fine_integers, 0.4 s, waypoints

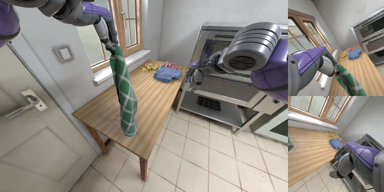R 500 -200 1145, 16 0 -99, 99 1 16, 46, tips 15 16 125, 21 78 126, 4 78 125, -13 78 122. L 497 100 1292, 37 -16 -92, -90 17 -40, 0, tips 14 -46 121, 17 -55 125, 3 -52 123, -12 -49 122. Base. Head 0 40. Camera 150 1 1374, 77 0 -64, 0 -100 0
49990,-20037,114500,21275,21454,1688,4636,1484,1634,12471,2137,7776,12584,421,7764,12548,-1290,7820,12196,49697,10040,129168,-18276,22493,-5385,0,1416,-4603,12125,1720,-5535,12520,311,-5235,12346,-1225,-4888,12176,0,0,0,19,6985

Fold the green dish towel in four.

50042,-20116,114494,21276,21457,1706,4647,1498,1608,12472,2133,7784,12581,425,7771,12544,-1287,7840,12199,49654,9974,129165,-18271,22485,-5371,0,1833,-6554,11128,1999,-3814,11741,412,-4699,12096,-1225,-4882,12177,-89,-3170,493,17,6971
